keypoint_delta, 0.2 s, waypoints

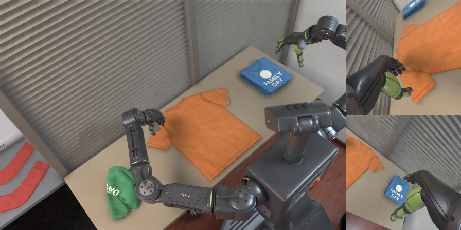R 373 953 983, 0 100 0, -64 0 77, 96, tips 15 -12 123, 21 106 124, 4 106 125, -13 107 122, -28 104 102. L -206 1179 829, 0 100 0, -54 0 -84, 48, tips 15 -14 124, 21 -78 126, 4 -76 126, -12 -76 122, -27 -78 109. Base. Camera 1290, -9 79 60, 99 12 0

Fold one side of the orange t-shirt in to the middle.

R500500500 L483531499499501509499500493t500496500i500505500m500502500r500501500l500502500
